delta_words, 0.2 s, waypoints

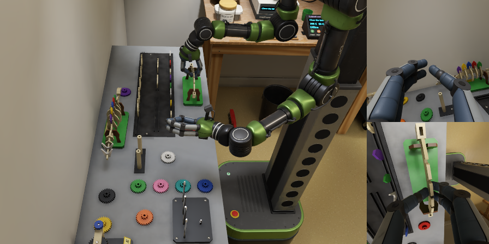R 90 975 1248, 17 98 -1, 98 -17 4, 0, tips 0 -4 143, 12 10 146, -12 10 148. L -2 817 785, -99 -12 2, -2 34 94, 3, tips 0 11 146, 12 -10 147, -12 -10 147. Base. Camera 1945, 4 72 70, 100 -5 0

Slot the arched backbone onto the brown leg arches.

R near 1 tipnear 2 cw 1 tipright 2t500525485i500477489m500473486 L left 1 tipaway 0 close 1t500500500i500500500m500500500 B500500500
